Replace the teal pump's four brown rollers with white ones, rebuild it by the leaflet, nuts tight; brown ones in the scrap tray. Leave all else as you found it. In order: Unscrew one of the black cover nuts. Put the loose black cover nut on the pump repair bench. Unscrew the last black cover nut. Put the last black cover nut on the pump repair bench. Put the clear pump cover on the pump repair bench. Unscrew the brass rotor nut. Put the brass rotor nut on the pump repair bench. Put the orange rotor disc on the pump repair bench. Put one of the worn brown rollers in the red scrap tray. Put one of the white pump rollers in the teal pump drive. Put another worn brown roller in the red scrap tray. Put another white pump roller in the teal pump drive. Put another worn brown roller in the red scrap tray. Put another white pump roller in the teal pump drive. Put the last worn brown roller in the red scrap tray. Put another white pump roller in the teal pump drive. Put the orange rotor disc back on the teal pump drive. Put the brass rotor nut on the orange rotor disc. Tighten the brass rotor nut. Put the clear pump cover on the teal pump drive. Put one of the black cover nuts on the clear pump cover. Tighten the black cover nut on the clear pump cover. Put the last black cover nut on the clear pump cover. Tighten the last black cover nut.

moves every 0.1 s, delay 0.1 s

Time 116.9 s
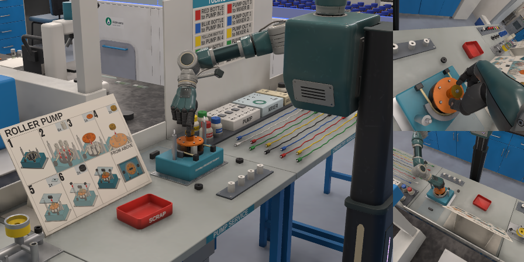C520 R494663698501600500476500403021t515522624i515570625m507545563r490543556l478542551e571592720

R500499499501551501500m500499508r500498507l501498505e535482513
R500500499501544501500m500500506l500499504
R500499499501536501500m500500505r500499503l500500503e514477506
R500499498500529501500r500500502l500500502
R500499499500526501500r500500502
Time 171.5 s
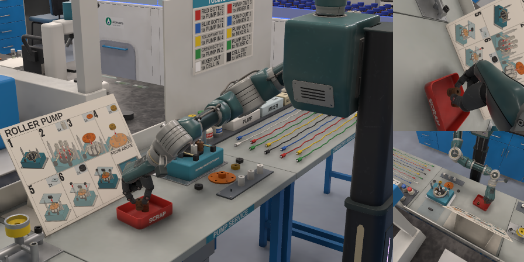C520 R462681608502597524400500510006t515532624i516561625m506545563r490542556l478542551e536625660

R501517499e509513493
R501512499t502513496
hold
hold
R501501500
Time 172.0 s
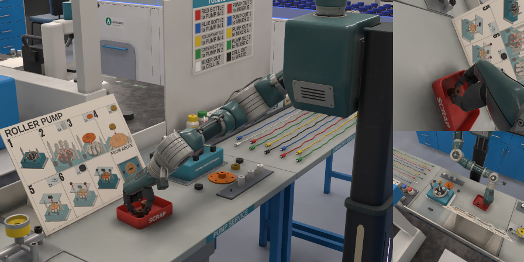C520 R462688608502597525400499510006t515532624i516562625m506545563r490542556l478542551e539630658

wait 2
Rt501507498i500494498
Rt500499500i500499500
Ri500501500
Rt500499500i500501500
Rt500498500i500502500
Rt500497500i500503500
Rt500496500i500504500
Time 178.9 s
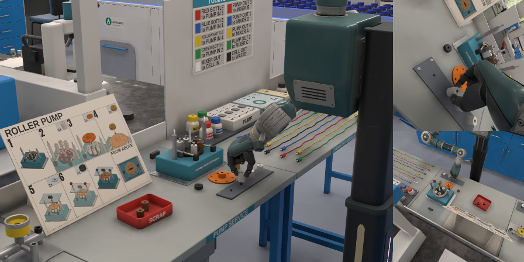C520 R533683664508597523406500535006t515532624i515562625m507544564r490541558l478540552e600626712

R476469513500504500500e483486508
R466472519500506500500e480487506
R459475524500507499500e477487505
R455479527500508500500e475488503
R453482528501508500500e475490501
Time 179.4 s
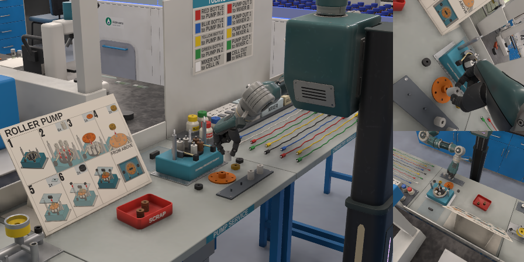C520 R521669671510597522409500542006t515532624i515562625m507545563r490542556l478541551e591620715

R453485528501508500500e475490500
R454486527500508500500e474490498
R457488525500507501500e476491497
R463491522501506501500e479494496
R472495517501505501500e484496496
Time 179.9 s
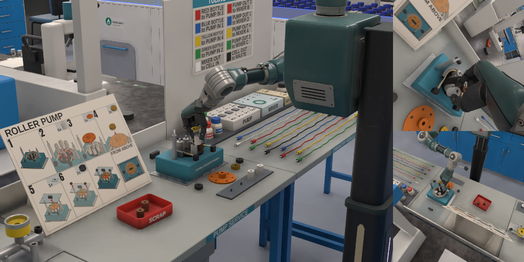C520 R496661686514597520416501555006t515532624i515562625m507545563r490542556l478541551e576614714

R482500511
R490501506500502501500
R496501502
hold
hold
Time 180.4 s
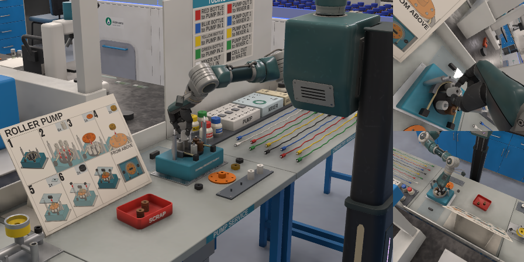C520 R489661691514597519419500558006t515532624i515562625m507545563r490542556l478541551e573614713

hold
R500500498
R499501499
R499503499
R499504499
R500505499
R500505499
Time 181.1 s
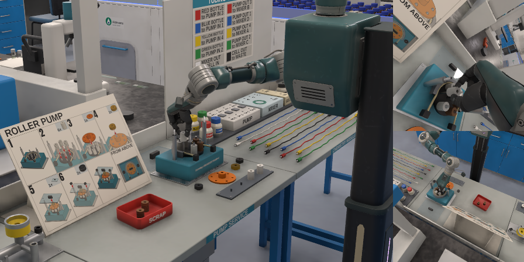C520 R488662691514597519419500558006t515532624i515562625m507545563r490542556l478541551e573615713

R501505498
R501505498
R500506498
R500506499
R500505499
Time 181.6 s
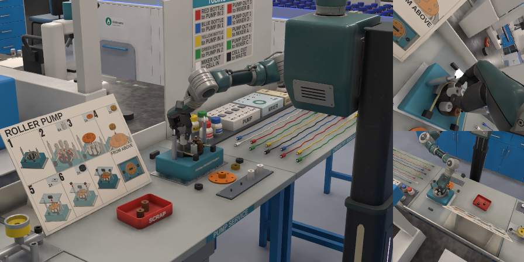C520 R488665691514597519419500558006t515532624i515562625m507545563r490542556l478541551e573616712

R501505499
R501505499
R500506499
R500506499
R500506498
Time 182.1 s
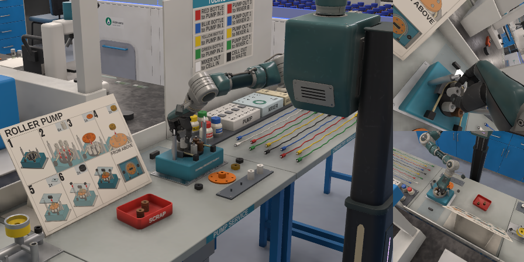C520 R488668691514597519419500559006t515532624i515562625m507545563r490542556l478541551e573617711

R500505498
R500505498
R500505499
R500505499t503513496r500501500l500501500
R500505499
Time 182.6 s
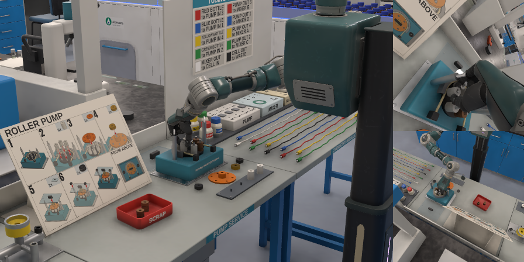C520 R488671691514597519419500558006t514532624i515562625m507545563r490542556l478541551e574618711

R500505498
R500504498
hold
R500499499
hold
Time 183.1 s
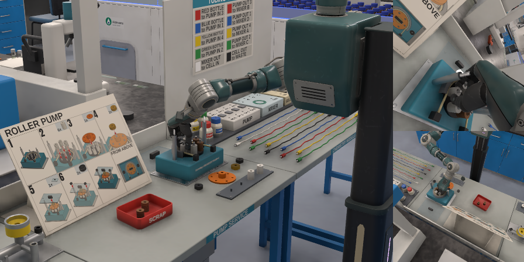C520 R488672691514597519419500559006t515532624i515562625m507545563r490543556l478542551e574619710

hold
R500500498
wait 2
Rt501508498i501491498
Rt500502500i500498500
Rt500499500i500501500
Rt500499500
Rt501498500i500502500
Rt501498500i500502500
Rt501496500i500504500
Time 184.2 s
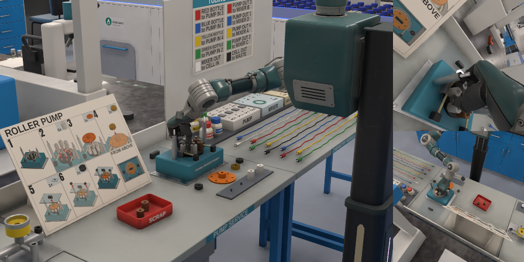C520 R488672691514597519419500558010t515529624i515564626m507545562r490543556l478542551e574619710

Rt500497500m500499503r500499502l500499502
Ri500503500m500499507r500497504l500499503
Rt500499500m499499509r500498506l501498505
Rr500499504l501499503
R499499497m499500505
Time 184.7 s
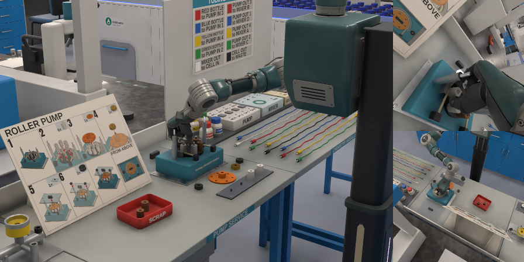C520 R488672691514597519419500558015t516526624i515569626m506543571r490540562l478540556e574619710

R498495495m500500502r500500502l500500502
R498487496501500500500m500500502
R499481498r500500502
R501479500r500500502l500500501
R504482503t500501500i500498500r500500502l501499502
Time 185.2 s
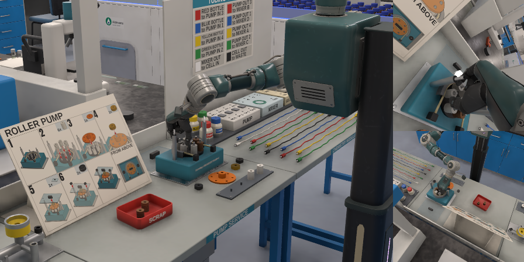C520 R487667690514597520419500558015t516526624i515569626m506543574r490540564l478540558e573618711

R509485511t500505499i501493498m500501500r500500501l501499501
R516490519499500500500t500501500i500498500m500501501r500500501l501499501
R522494526
R523498528e531489515
R518503522
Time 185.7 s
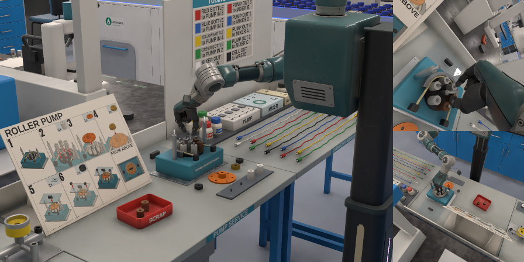C520 R494662699513597519419500558013t515527624i516567626m506544574r490540566l479539559e580614716

R511507513
R505512505
R501513501500500500500
R500509499
hold
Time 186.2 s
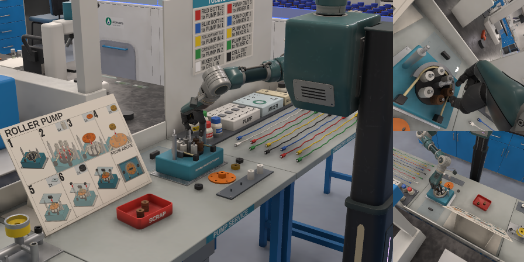C520 R498667705513597519419500558013t515527624i515567626m506544574r490540566l479539559e587613718

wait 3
R501505499
R501510500
R501514500
R501512499
R501508498
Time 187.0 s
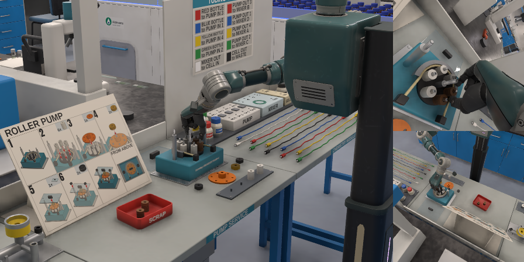C520 R498670705513597519419500558013t515527624i515567626m506544574r490540566l479539559e588615717

hold
hold
Rt500502500i500496499
Rt500504500i500494500
hold
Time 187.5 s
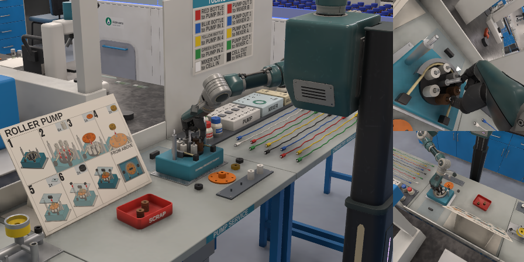C520 R498672705513597519419500558010t515529624i515564625m506544574r490540566l479539559e588616717

Rt500504500i500501500
Rt500501500i500497499
Rt501505499i501492498m500500499r500500499l500500499
Rt501510497i502486496m500500497r500500497l500500498
Rt501512496i502485495l501500497
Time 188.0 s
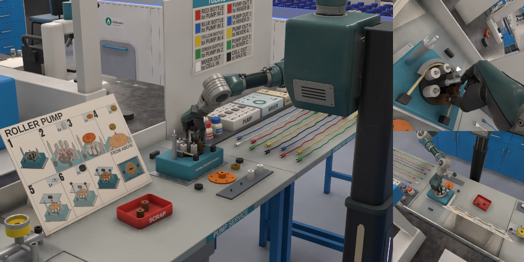C520 R498672705513597519419500558008t515530624i515563626m506544574r490540565l479539559e588616717

Rt501512496m500500497r500500497
Rt501513496m500500497r500500497l501500497
Ri502486496m500500497
Rm500500497r500500497l500500498
Rm500500497r500500497l500500498
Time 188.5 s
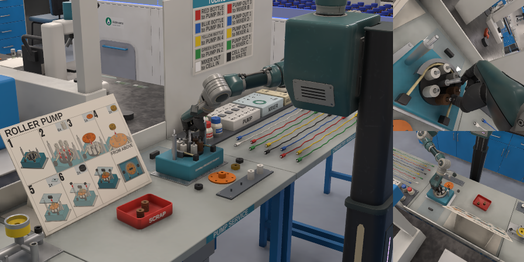C520 R498672705513597519419500558007t515531624i515562625m506544569r491540561l480539555e588616717

hold
R500494498m500500497r499501498l500501498
R500484498
R500472498m500500497
R500462497m500500497r500501499l500501499e498484508
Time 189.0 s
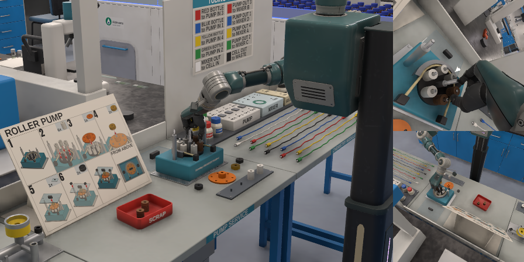C520 R498669705513597519419500558007t515531624i515562626m506544565r490540558l479540552e588615717

R498460492499501500500e493484507
R495464484
R490474470500502500500r500501499l500501499
R485483456501503500500
R482492445501503500500
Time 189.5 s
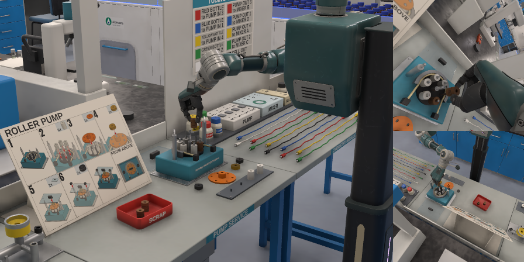C520 R495652694513598518420500560007t515531624i515562626m507544563r490542556l478542551e578611717

R480499440500503500500m500501500r499501499e452511473
R480505439500504500500e452511468
R480508438500504500500e453512463
R481511438500504500500e457514458
R481513439500503500500e460513455
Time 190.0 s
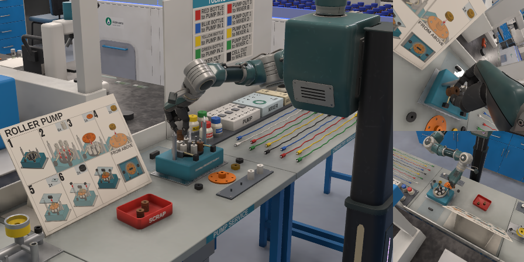C520 R486653667514598517424500565007t515531624i515562626m507545563r489542556l478542551e559616704

R481515440501503500500e464512452
R481517440501503500500e467511449
R481520441500504500500e469503451
R482524443e468491455
R483528450500503501500e474491458
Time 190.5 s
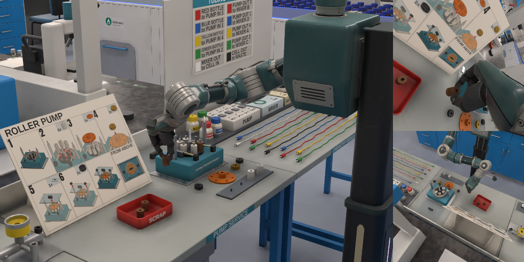C520 R477662638516597516428500570007t515531624i515562626m507545563r489542556l478542551e541621680

R487532459500503501500e484501460
R492532472e496512467
R496527485e503514479
R499518494
R501509499
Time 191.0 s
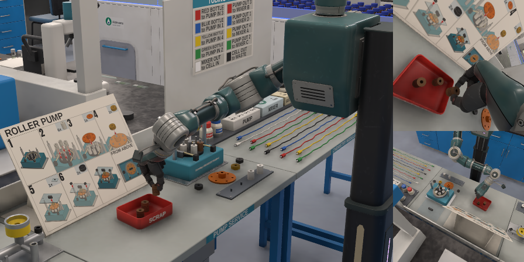C520 R472677622517597516430500572007t515531624i515562626m507545563r489542556l478542551e534622662

hold
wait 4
R501499500
hold
hold
R501508500
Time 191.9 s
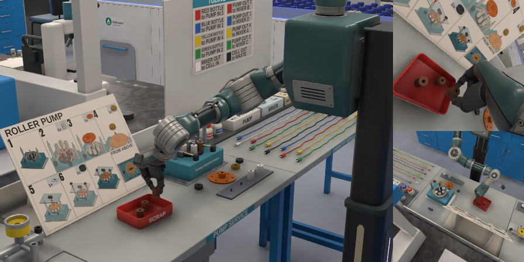C520 R472678622516597516430500572007t515531624i515562626m507545563r489542556l478542551e535623661

R501516499
R501521499
R501520499
R501516500t502512496r500501500
R501512499
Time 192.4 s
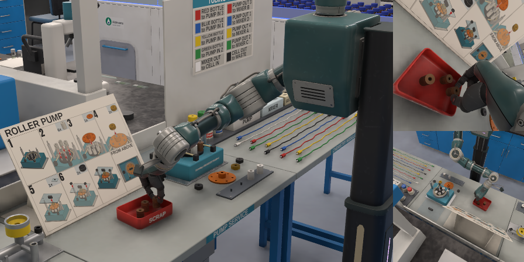C520 R472686622516597516430500572007t515531624i515562626m507545563r489543556l478542551e537626659

hold
hold
R501500500
hold
hold
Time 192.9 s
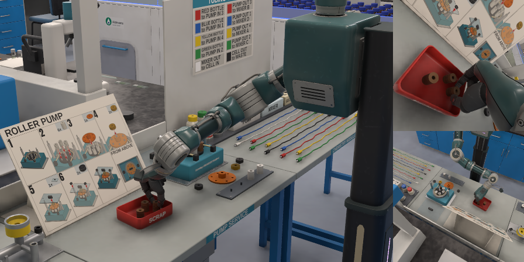C520 R472688622516597516430500572008t515531624i515561626m507545563r490543556l478542551e537627658

hold
Rt502510498i502490497
Rt501503499i501497499
Rt500499500i500501500
Rt500499500
Rt499499500i499502500
Rt500498500i500502500
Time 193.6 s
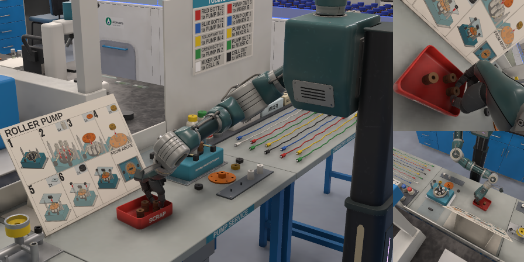C520 R472688622516597516430500572011t515528624i515563626m507545563r490543556l478542551e537627658

Rt500497500i500504500
Ri500504500m500500501r500499501l500500501
Rt500499500m500498504r500498504l500498504
Rm500499506r500499503l500499503
R501498499m500500506r500499506l501498505
R501491499m500500502l501500503
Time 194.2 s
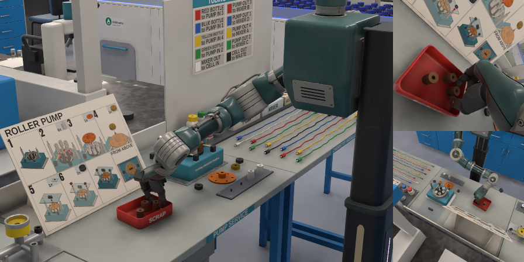C520 R472689622516597516430500572015t515526624i515568626m507544567r490542559l478540554e537627658

R501483500m500500502r500500504l500500503
R504481503m500500502r500500502l500500502
R510484507r500500502
R520489514m500500502l501500501e507499525
R530492521m499500502l501500501e513501534
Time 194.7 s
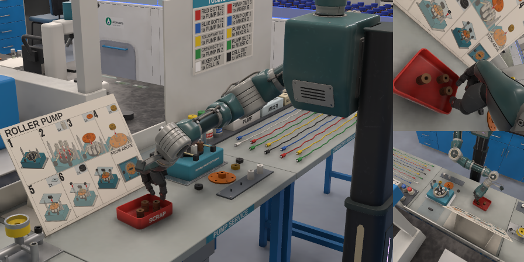C520 R473682623516597516430500572015t515526624i515568626m507544571r490541564l478540558e537626662

R541495529m499500502r500499501e522504543
R548496534500499499500m500500502e529506547
R552498537r500499501l500499501e535505548
R552499537m500500502e538502547
R552500537500499500500e540499545
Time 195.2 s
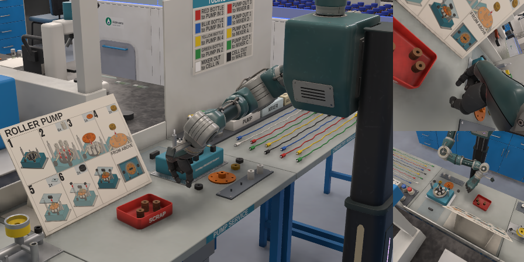C520 R493679638516598516429500571015t515526624i515568626m506544573r490540566l479539559e549628683

R552500537e543497543
R552501537501499499500e546495540
R552501536e548491538
R551502536500499499500e551487536
R550501535e553483533
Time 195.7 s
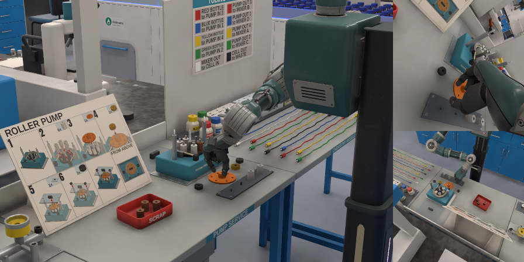C520 R521679659515598516428499570015t515526624i515568626m506544574r490540566l478539560e576624708

R546502532e551482528
R540503527e546482521
R529505520
R520505513
R510504506
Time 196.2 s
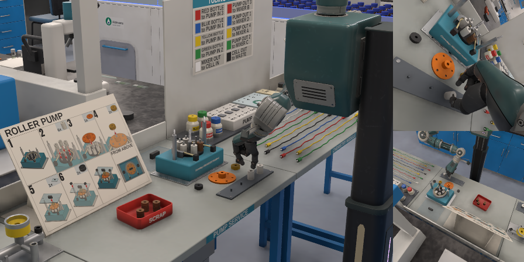C520 R540681673515598516428500569015t515526624i515568626m506544574r490540566l478539560e594618717

hold
R500500499500499500500
hold
hold
hold
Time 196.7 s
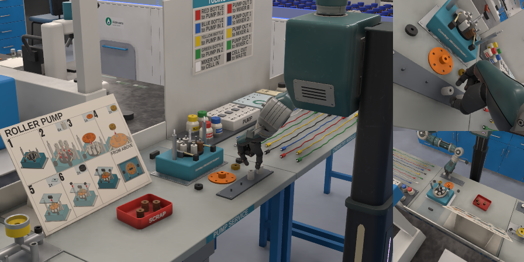C520 R542682675515598516427500568015t515526624i515568626m506544574r490540566l478539560e598617718

hold
hold
R499500498
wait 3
R500505499
R499510500
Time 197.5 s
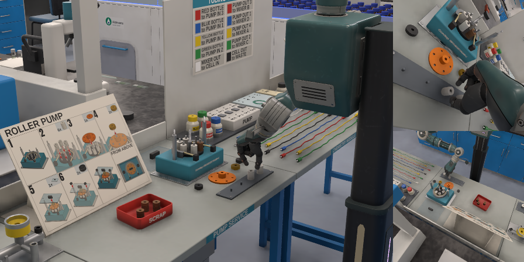C520 R542682675515598516427500569015t515526624i515568626m506544574r490540566l478539560e598617718

R499514500
R500513499
R500508499
hold
R500500499
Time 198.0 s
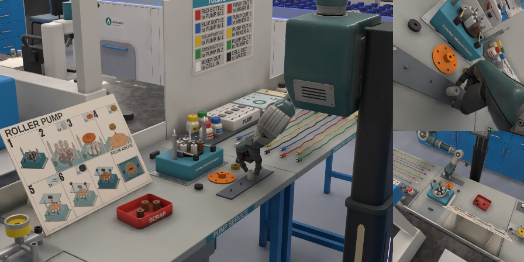C520 R541688675515598516427500569015t515526624i515568626m506544574r490540566l478539560e598619717

Rt500502501i500496500
Rt500507501i500494500
Rt500504500i500494500
Rt500506500i500494500
Rt500504499i500496499m500500499
Rt501509497i501491497m500500497r500501498l501501498
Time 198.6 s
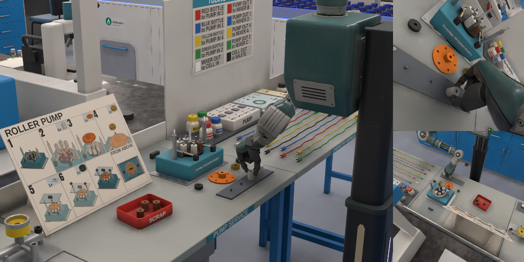C520 R541688675515598516427500569008t515530625i515563626m506544575r490540566l478539560e598619717

Rt501514495i502487495r500500497
Ri502486495m500500497l501500497
Rt501514496m500500497r500500497l501500497
Rm500500497r500500497
Rm500500497r500500497l500500498
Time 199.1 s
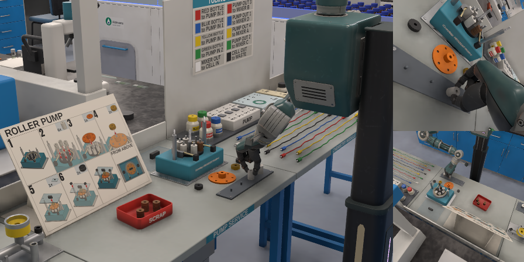C520 R541688675515598516427500569006t515532624i515562625m506544570r490540562l479539556e598619717

Rm500500497r500500497l500500498
hold
Rm500500497r500501497l500501498
R500495498
R500487498m500500497l500501498
R499477500e497489505
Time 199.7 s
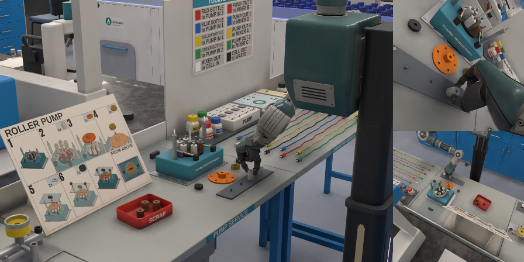C520 R541687675515598516427500569006t515532624i515562625m506544566r490541558l479540553e598619717

R496470502m500501498r500501499l500501499
R488467507501499499500
R478469514500498499500
R468472521500498500500r499501499
R461476527500497500500e491476509
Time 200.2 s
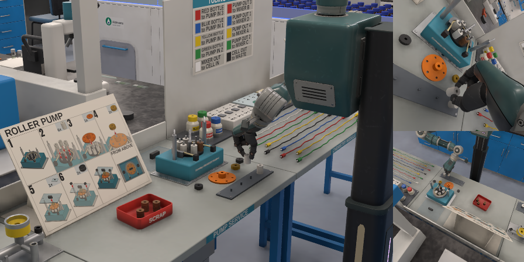C520 R537674678515597517426500567007t515532624i515562625m506545563r490542557l478541551e596612720

R457479529500496500500e490477508
R455481530500496500500e488480505
R455484530500496500500e489484504
R456486530500496501500e487486502
R459489528501497501500e487489501
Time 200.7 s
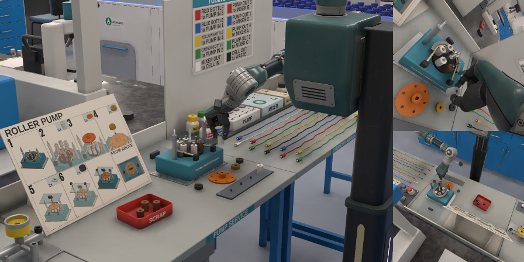C520 R516663693515597517422501563007t515532624i515562625m506545563r489542556l478541551e590602723

R465491523501497501500e487491500
R473495517
R482499512500498500500
R490501507
R496501502
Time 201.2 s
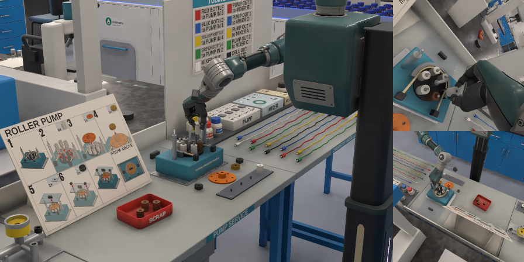C520 R499660704514597518419501559007t515532624i515562625m506545563r489542556l478541551e584598723

hold
hold
hold
R500500499
R499501499
R499502499
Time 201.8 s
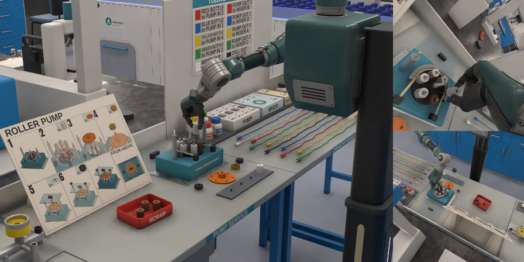C520 R498661705514597518419500559007t515532624i515562625m506545563r489542556l478541551e583599723

R499503498
R500504498
R500505498
R500505499
R500505499
